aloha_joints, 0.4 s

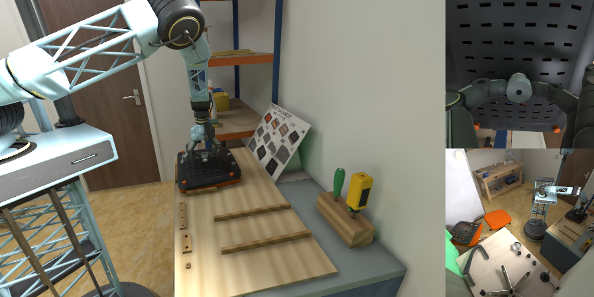R joints -52 66 50 101 -66 49 -96, 86 663 89, -2 -2 -100, -63 -77 2, 31, tips 0 -29 157, 30 108 170, 0 25 160, -30 100 174. Torso joints 688. Base. Camera 798 -8 588, -60 68 -43, 77 64 -5
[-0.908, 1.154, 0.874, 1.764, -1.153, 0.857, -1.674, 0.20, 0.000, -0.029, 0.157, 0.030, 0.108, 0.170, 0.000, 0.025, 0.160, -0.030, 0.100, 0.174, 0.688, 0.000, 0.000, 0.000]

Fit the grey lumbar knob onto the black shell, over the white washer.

[-0.910, 1.156, 0.872, 1.762, -1.154, 0.856, -1.674, 0.11, 0.000, -0.024, 0.156, 0.030, 0.109, 0.170, 0.000, 0.016, 0.156, -0.030, 0.100, 0.175, 0.688, 0.000, 0.000, 0.000]
